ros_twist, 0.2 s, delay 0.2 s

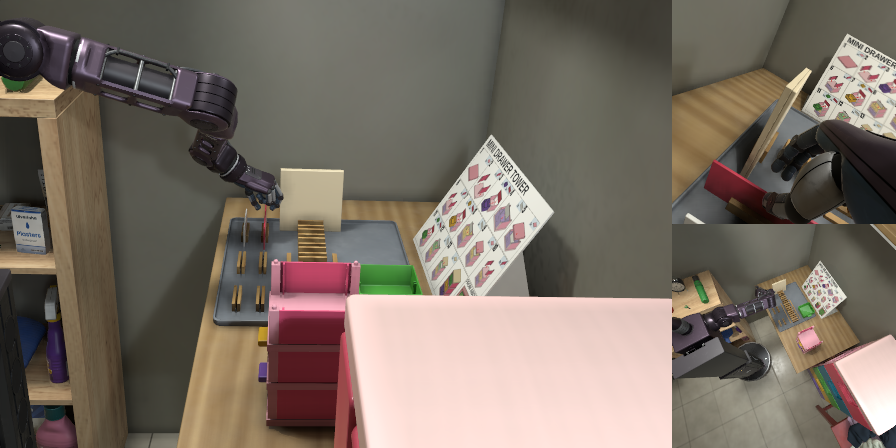R 341 -579 862, 25 -16 -96, -10 -99 14, 19, tips 12 24 104, 20 55 105, 5 55 105, -8 34 55, -18 33 50. Base. Camera -1190 -470 1525, 89 -16 -42, -15 -99 5

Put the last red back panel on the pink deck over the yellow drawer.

twist: {linear: {x: -0.006, y: -0.004, z: -0.083}, angular: {x: 0.00, y: 0.00, z: 0.00}}
gripper: {position: 0.019}
thumb: {thumb_x: 0.000, thumb_y: 0.000, thumb_z: 0.000}
index: {index_x: 0.000, index_y: 0.000, index_z: 0.000}
middle: {middle_x: 0.000, middle_y: 0.000, middle_z: 0.000}
ring: {ring_x: 0.000, ring_y: 0.000, ring_z: 0.000}
little: {little_x: 0.000, little_y: 0.000, little_z: 0.000}
cmd_vel: {linear: {x: 0.000, y: 0.000}, angular: {z: 0.00}}
